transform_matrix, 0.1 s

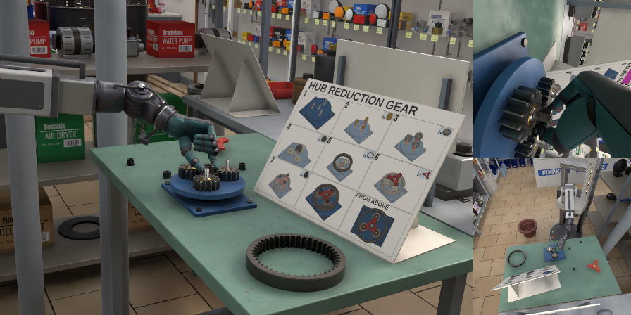R 706 207 77, 53 -63 -57, 77 64 1, 4, tips 17 29 122, 18 63 123, 7 32 70, -8 29 64, -17 31 56. Base. Camera 982 -986 480, -17 94 -30, 98 19 5
matrix: -0.357 0.772 0.525 0.706 0.450 0.635 -0.628 0.207 -0.819 0.012 -0.574 0.077; gripper: 0.004; thumb: 0.017 0.029 0.122; index: 0.018 0.063 0.123; middle: 0.007 0.032 0.070; ring: -0.008 0.029 0.064; little: -0.017 0.031 0.056
base: 0.000 0.000 0.000

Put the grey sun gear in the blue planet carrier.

matrix: -0.358 0.772 0.525 0.706 0.450 0.636 -0.628 0.207 -0.818 0.012 -0.575 0.086; gripper: 0.000; thumb: 0.017 0.028 0.122; index: 0.018 0.064 0.123; ring: -0.009 0.029 0.064; little: -0.017 0.031 0.057
